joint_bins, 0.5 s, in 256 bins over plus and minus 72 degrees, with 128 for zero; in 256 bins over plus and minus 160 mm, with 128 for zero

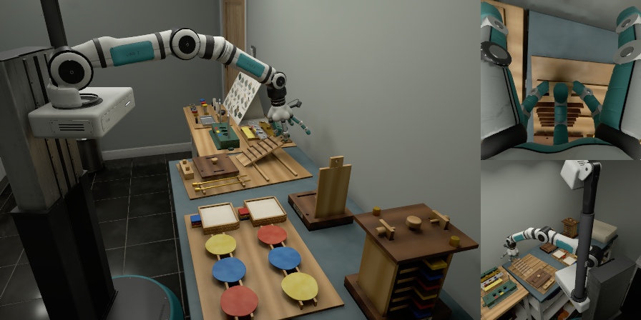R joints -29 75 44 -3 50 147, 741 363 96, 17 5 -98, -43 -89 -12, 88, tips 0 -112 135, 103 -33 136, 18 18 147, 11 -16 109, -23 -11 147. Torso joints 870. Base. Camera 604 -1006 647, -3 90 -44, 100 3 -1

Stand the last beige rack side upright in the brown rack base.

125 107 144 122 148 137 119 128 128 128 128 128 128 128 128 128 128 128 128 128 128 128 128 128 128 128
